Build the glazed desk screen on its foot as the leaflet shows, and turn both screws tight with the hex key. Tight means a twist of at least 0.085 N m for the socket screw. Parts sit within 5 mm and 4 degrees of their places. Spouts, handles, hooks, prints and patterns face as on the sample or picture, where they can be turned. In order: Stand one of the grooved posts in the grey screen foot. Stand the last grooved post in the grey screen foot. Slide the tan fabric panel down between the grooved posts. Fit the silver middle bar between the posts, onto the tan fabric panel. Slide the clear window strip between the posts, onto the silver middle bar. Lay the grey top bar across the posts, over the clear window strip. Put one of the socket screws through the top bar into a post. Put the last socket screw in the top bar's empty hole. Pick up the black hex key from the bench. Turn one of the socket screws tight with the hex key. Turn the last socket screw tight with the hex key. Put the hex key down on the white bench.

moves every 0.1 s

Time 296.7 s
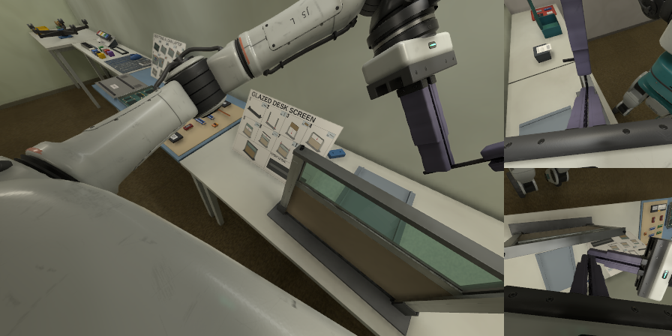C550 R572539286473589537454454576004e612490191 L569549290539567436416497446004e475537327 E528550

hold
hold
hold
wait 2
E493500
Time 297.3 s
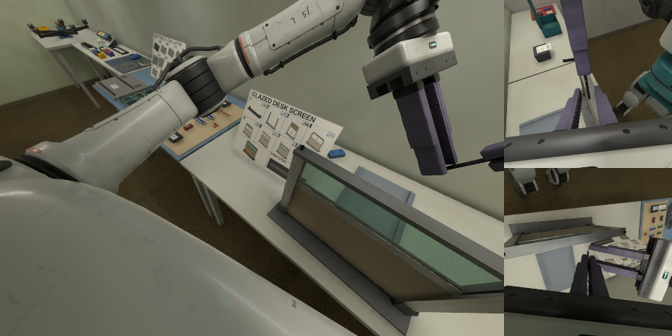C550 R572539286473589537454455576004e612490191 L569549290539567437416497446027e475537327 E528550

E471500
E439500
E405500
E380500
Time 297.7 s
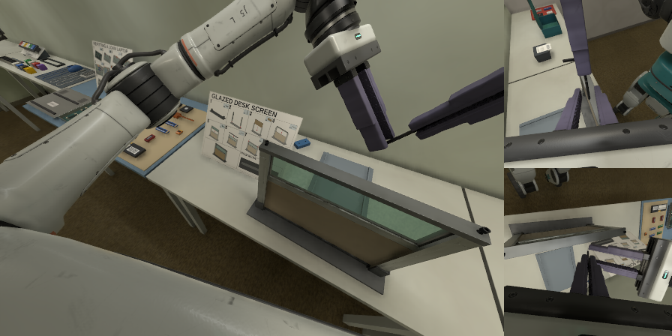C550 R554539304464589527434455560004e619490224 L550549307555567450435497424027e450537316 E512550

E366500
E367500
E383500
E411500
